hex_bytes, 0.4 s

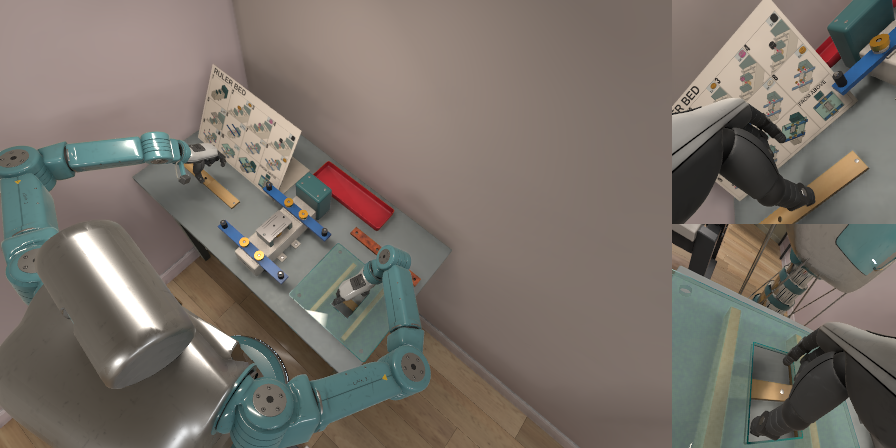R 117 1078 288, 0 100 0, -94 0 -33, 51, tips 15 1 125, 15 90 126, 6 43 74. L -310 968 643, 0 100 0, -66 0 -75, 44, tips 15 -7 125, 15 -87 126, 6 -43 74. Base. Camera 1120, 6 90 44, 100 -7 0

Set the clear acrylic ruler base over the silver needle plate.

7FF7FE7DA8008008008278028048008017FD7F38008008048297F87DA7FD81C800837800800800800800800800800800800800800
